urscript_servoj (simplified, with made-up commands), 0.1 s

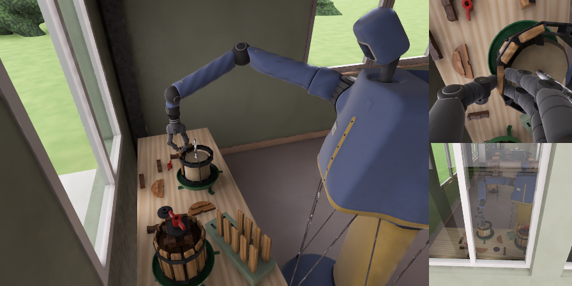R joints 106 28 -127 75 -66 23 -53, 922 -280 288, -4 0 -100, -98 -18 4, 6, tips 0 -14 176, 15 14 178, -15 14 177. Torso joints 776. Base. Camera 471 882 1095, 17 -83 -54, -98 -18 -4
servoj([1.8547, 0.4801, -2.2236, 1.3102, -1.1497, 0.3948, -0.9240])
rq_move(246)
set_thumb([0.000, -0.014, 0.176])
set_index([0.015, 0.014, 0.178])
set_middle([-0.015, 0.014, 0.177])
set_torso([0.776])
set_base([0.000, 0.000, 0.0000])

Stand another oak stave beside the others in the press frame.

servoj([1.8163, 0.4897, -2.1932, 1.3032, -1.1525, 0.3581, -0.9318])
rq_move(255)
set_thumb([0.000, 0.011, 0.163])
set_index([0.015, -0.007, 0.168])
set_middle([-0.015, -0.007, 0.169])
